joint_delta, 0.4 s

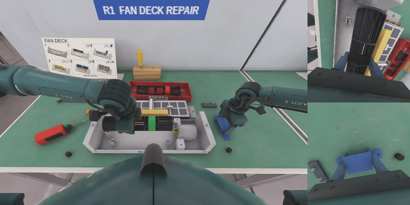R joints 94 66 -118 109 -96 68 -46, 405 -332 18, -1 -1 -100, -100 0 1, 68. L joints 91 34 -98 131 -109 85 9, 355 83 110, 25 -1 -97, 97 0 25, 57. Torso joints 368. Base. Head 0 47. Camera 109 0 495, 68 0 -73, 0 -100 0

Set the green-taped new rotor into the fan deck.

R500500500500500499500490 L467494454487437467511490 B500500500 E501500
